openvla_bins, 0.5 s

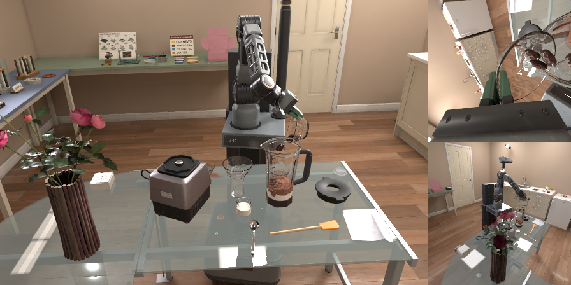R 333 -109 1337, 79 56 24, -61 69 39, 5. Base. Camera 927, -3 -89 -45

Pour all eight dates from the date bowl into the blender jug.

100 127 130 125 154 78 1 128 128 128
